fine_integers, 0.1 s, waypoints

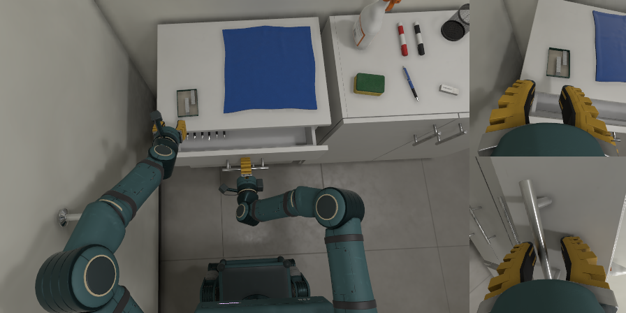R 609 19 43, 91 0 -42, 42 0 91, 38. L 697 245 267, 71 0 -71, 0 -100 0, 37. Camera 393 62 1167, 22 0 -98, -5 -100 -1
60916,1937,4343,15217,15191,9715,3802,69652,24466,26738,-28992,16,-11995,3745

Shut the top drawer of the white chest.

68142,1939,4343,15250,15276,9705,3600,69722,24497,26660,-28984,51,-12066,3598
